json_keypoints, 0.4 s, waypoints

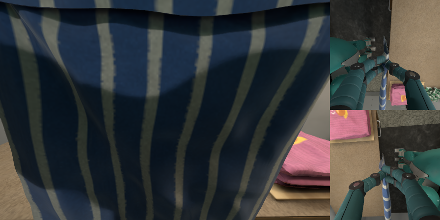R 311 -172 1184, 0 0 -100, -100 0 0, 0, tips 0 -6 144, 12 2 147, -12 7 144. L 310 161 1185, 1 0 -100, 100 -1 1, 0, tips 0 7 145, 12 -7 146, -12 -6 146. Base. Head 0 17. Camera 201 0 1092, 95 0 -30, 0 -100 0
{"right": {"points": [310.6, -171.7, 1303.5, 321.1, -171.7, 1183.6, 301.1, -171.7, 1183.5], "thumb": [0.0, -6.5, 143.8], "index": [11.5, 2.0, 147.2], "middle": [-11.5, 6.8, 143.7]}, "left": {"points": [309.3, 161.8, 1304.8, 320.5, 161.4, 1184.9, 300.5, 161.5, 1184.7], "thumb": [0.0, 6.5, 145.2], "index": [11.5, -7.0, 146.1], "middle": [-11.5, -5.7, 146.5]}, "base": [0.0, 0.0, 0.000], "head": [0.001, 0.302]}

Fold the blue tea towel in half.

{"right": {"points": [310.7, -171.6, 1305.5, 321.3, -171.6, 1185.6, 301.3, -171.6, 1185.5], "thumb": [0.0, 5.0, 137.9], "index": [11.5, -11.4, 140.7], "middle": [-11.5, 4.2, 142.5]}, "left": {"points": [308.7, 161.8, 1306.1, 319.8, 161.4, 1186.2, 299.8, 161.5, 1186.0], "thumb": [0.0, -8.9, 137.2], "index": [11.5, 3.5, 141.8], "middle": [-11.5, 6.2, 141.1]}, "base": [0.2, -0.1, 0.000], "head": [0.000, 0.303]}
